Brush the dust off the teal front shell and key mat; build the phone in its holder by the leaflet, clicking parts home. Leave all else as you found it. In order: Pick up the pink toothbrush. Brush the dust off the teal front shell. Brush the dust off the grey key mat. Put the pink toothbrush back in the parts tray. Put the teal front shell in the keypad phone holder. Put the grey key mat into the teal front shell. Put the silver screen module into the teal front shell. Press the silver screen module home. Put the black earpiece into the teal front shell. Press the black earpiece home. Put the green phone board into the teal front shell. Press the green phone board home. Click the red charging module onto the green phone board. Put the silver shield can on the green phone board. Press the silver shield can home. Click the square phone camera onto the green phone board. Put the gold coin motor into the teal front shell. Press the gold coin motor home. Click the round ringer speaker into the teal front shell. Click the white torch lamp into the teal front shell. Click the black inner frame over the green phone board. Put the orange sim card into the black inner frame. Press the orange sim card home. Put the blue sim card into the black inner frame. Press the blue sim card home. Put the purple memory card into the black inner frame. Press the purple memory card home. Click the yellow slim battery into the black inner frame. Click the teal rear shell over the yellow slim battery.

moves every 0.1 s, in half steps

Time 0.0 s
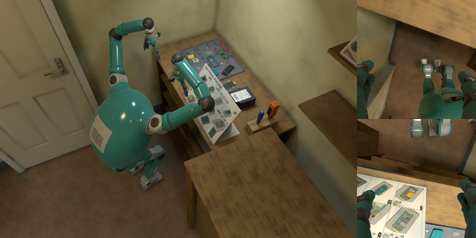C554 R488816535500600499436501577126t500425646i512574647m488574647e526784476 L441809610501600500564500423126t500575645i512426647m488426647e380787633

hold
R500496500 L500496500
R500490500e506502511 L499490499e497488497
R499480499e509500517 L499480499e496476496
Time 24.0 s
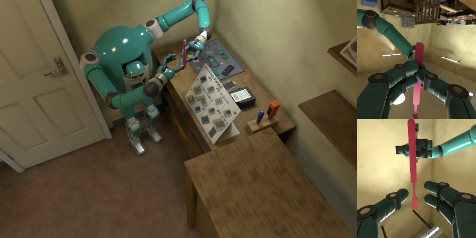C554 R489733507551500586414500551024t500479646i512520647m488520647e402776478 L498746525449500414586501449000t500508645i512495647m488495647e519744649

R502502501
R505504504
R508508510502498501500
R515512516
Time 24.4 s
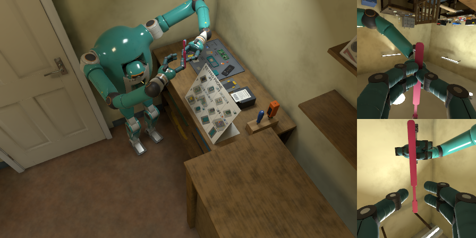C554 R490734508550499586414500550024t500479646i512520647m488520647e403777479 L498746525449500414586501449000t500508645i512495647m488495647e519744649

R519512520501498503500
R520510523
R520508524
R517508525
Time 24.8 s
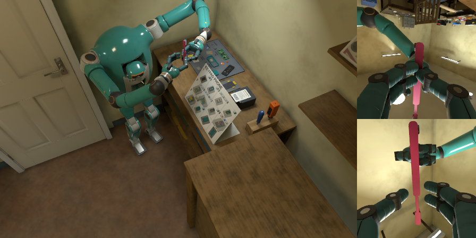C554 R494736513550500587413499550024t500479646i512520647m488520647e406778481 L498746525449500414586501449000t500508645i512495647m488495647e519744649

R515506525
R513502519502500501500
R509500515
hold
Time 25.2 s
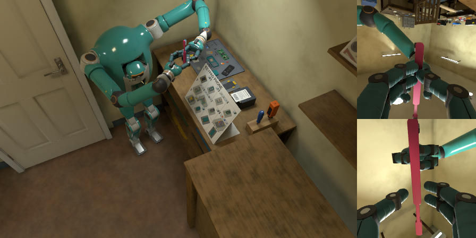C554 R497737517549499587413498549024t500479646i512520647m488520647e408779483 L498746525449500414586501449000t500508645i512495647m488495647e519744649

hold
hold
Rt500506500i500495500m500495500
hold
Ri500495500m500495500
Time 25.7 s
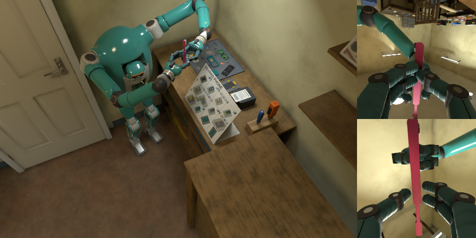C554 R497737517550499587413498549016t500483646i512516647m488516647e408779483 L498746525449500414586501449000t500508645i512495647m488495647e519744649

Rt500506500i500495500m500495500
Rt500505500i500495500m500495500
Rt500505500i500495500m500495500
Rt500505497i500496498m500496498
Rt500516492i500488494m500488494
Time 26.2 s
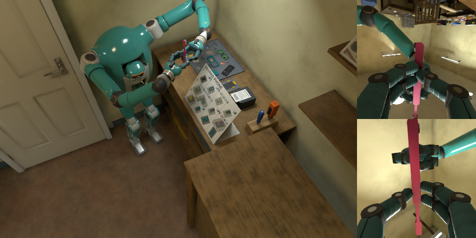C554 R497737517550499587413498550010t500486646i512513647m488513647e408779482 L498746525449500414586501449000t500508645i512495647m488495647e519744649

Rt500525486i500481491m500481491
Rt500526485i500480490m500480490
Rt500526485i500480490
Rm500480491
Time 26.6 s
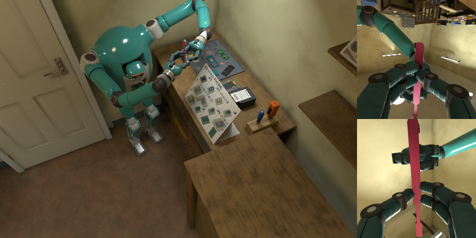C554 R497737517549499587413498549007t500488645i512512646m488512646e408779483 L498746525449500414586501449000t500508645i512495646m488495647e519744649

Rt500525486
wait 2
Lt500495497i500504498m500504498
Lt500502499i500497499m500497499
Lt500509500i500489500m500489500
Lt500512501i500486501m500486501
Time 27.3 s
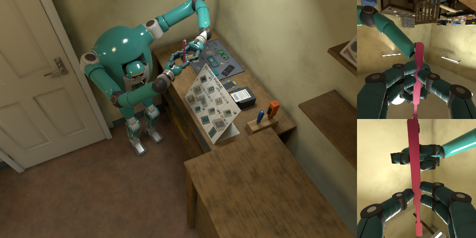C554 R497737517549499587413498549007t500488645i512512646m488512646e408779483 L498746525449500414586501449005t500512645i512490646m488490646e519744649

Lm500488501
hold
hold
hold
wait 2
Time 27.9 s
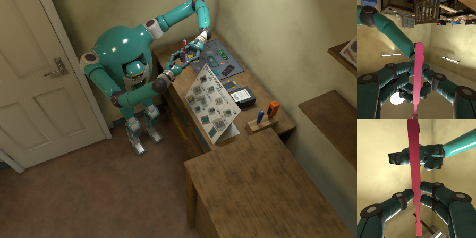C554 R497737517550499587413498550007t500488645i512512646m488512646e408779483 L498746525449500414586501449022t500520646i512481647m488481647e519744649

L505500509
L515500525
L526500543
L536500561
